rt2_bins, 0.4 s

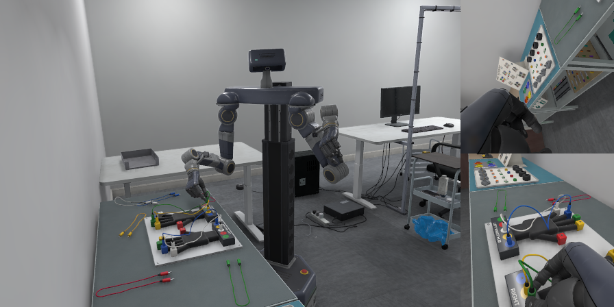R 443 -124 861, -10 55 -83, 98 19 0, 0, tips 14 36 124, 16 58 126, 7 44 64, -10 43 57, -22 41 52. L 319 448 1075, 20 61 -77, -95 31 0, 12, tips 15 -28 124, 15 -66 125, 7 -44 74, -10 -40 66, -22 -39 59. Base. Camera 1618 768 1451, -82 -52 -25, -53 85 -4

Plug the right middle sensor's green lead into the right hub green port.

0 128 128 121 128 128 128 255 128 128 128 128 128 128 128 128 128 128 128 128 128 128 128 128 128 128 128 128 128 223 128 128 128 128 128 128 128 128 128 128 128 128 128 128 128 128 128 128
